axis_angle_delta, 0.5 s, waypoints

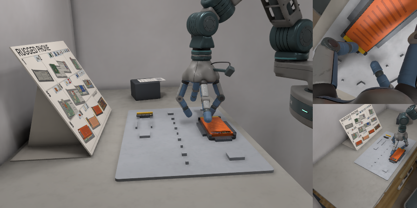R 471 52 38, 4 1 -100, 99 12 4, 44, tips 0 -31 157, 124 0 138, 0 31 157, -124 0 138. Camera 524 933 286, 9 -97 -24, -100 -8 -4

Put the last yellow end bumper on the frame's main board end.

position: 1.5 -0.8 1.7; rotation: -0.85 -0.48 -0.21 0.2; gripper: 4.2; thumb: 0.0 0.1 0.0; index: 0.0 0.0 -0.1; middle: 0.0 -0.1 -0.1; ring: 0.0 0.0 0.0
